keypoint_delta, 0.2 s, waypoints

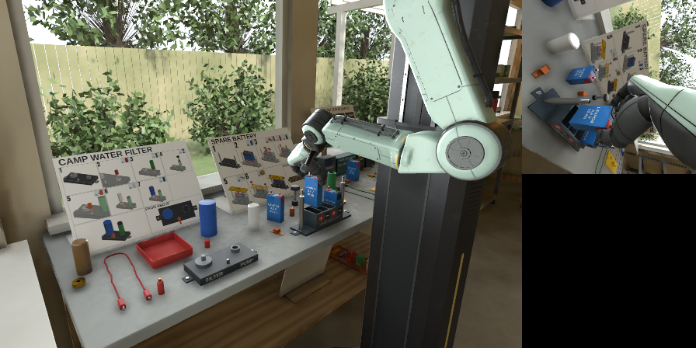R 164 311 990, 47 78 40, -65 0 76, 32, tips 20 21 148, 19 90 150, 8 54 76, -13 51 67. Base. Camera 481, 0 28 96, 100 1 0

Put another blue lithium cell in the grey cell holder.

R501510499490501512510501488t501521496i502479496m500500500r500499501 B500500500
